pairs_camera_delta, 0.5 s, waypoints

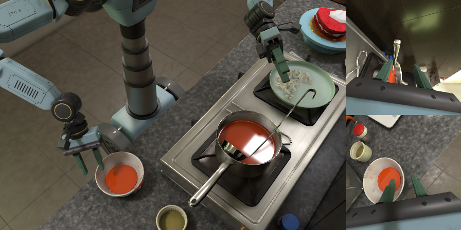R -244 163 937, 26 89 37, -96 27 2, 42. L 313 -116 857, 23 89 -38, -35 -29 -89, 55. Camera 939, -1 -59 -81

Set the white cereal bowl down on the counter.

R: position x=-11 y=-46 z=-26 rotation rx=+0.1 ry=+0.5 rz=-0.4 grip=+8 | L: position x=-1 y=-1 z=-1 rotation rx=-0.1 ry=-0.1 rz=-0.1
